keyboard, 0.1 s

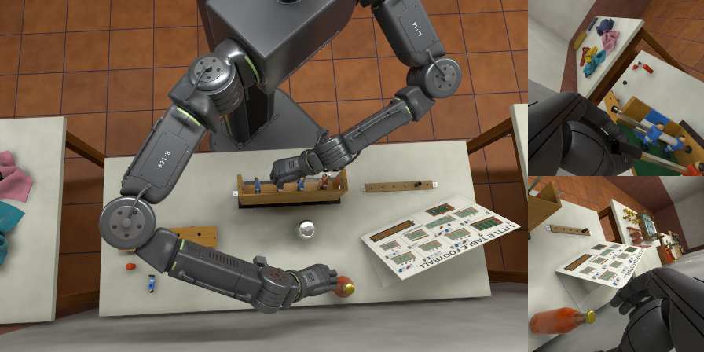R 115 958 -51, 16 94 -30, 88 0 47, 50, tips 13 8 104, 18 71 105, 4 71 105, -11 71 102, -23 73 91. L 45 1048 226, -10 98 -18, 99 10 3, 4, tips 13 -29 104, 18 -50 106, 3 -43 104, -10 -42 102, -24 -43 92. Base. Camera 1946, 0 98 21, 100 0 0

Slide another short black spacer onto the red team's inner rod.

L> f2 x4
